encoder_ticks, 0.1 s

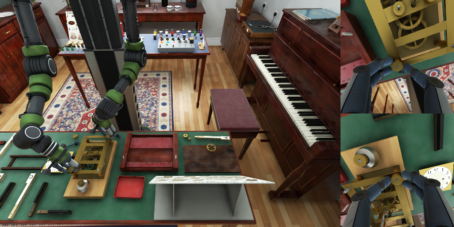R joints -11 20 60 39 -69 100, 580 -57 905, -1 -1 -100, -17 -99 1, 22, tips 0 -21 145, 12 17 146, -12 19 146. L joints -15 -4 91 39 -94 79, 391 70 906, 1 0 -100, -43 -90 -1, 23, tips 0 22 145, 12 -18 146, -12 -18 146. Torso joints 817. Base. Camera 981 401 1655, -71 0 -71, 1 100 -1
1920,2281,2728,2494,1259,3188,22,0,-21,145,12,17,146,-12,19,146,1882,1997,3086,2491,980,2951,23,0,22,145,12,-18,146,-12,-18,146,817,0,0,2048

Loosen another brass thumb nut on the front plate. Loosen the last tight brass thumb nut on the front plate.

1883,2206,2834,2329,1485,3635,21,0,-21,145,12,18,146,-12,19,146,1859,2056,3023,2420,792,2688,19,0,18,145,12,-14,146,-12,-14,146,817,0,0,2048
